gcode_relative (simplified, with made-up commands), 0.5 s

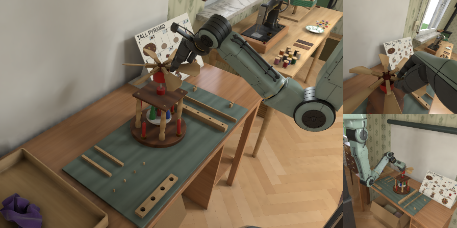R 589 60 311, 39 19 -90, 52 -85 4, 0, tips 20 42 148, 22 69 150, 8 54 76, -13 51 68. Base. Camera 30 777 821, 48 -62 -62, -75 -66 8

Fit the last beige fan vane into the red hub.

G91 G1 X0.0 Y0.0 Z0.0 A0.0 B0.0 C0.0 S4.1
M100 (thumb) -0.7 -7.2 1.2
M100 (index) -1.1 7.2 1.2
